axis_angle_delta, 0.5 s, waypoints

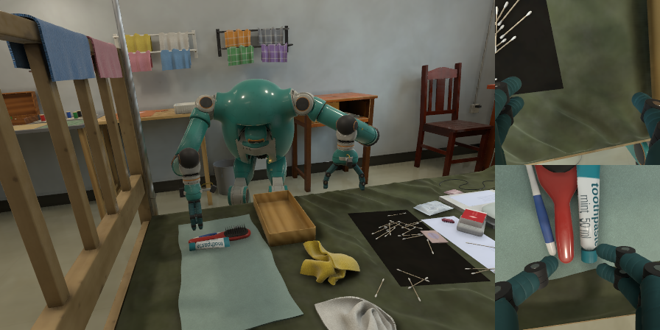R 643 -170 95, 14 4 -99, 93 34 15, 39, tips 0 -29 146, 12 27 147, -12 28 147. L 460 369 155, 0 0 -100, -5 -100 0, 116, tips 0 67 146, 12 -66 147, -12 -66 147. Base. Camera 1486 151 597, -94 -14 -32, -12 99 -6

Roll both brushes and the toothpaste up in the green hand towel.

right position: -1.5 -1.4 -0.4; rotation: -0.05 0.09 -0.99 0.5; gripper: 4.0; thumb: 0.0 0.0 0.0; index: 0.0 -0.1 0.0; middle: 0.0 0.0 0.0
left position: 0.6 -9.1 -0.8; rotation: -0.04 -0.01 -1.00 13.2; gripper: 8.4; thumb: 0.0 -1.3 0.0; index: 0.0 2.1 0.0; middle: 0.0 2.1 0.0
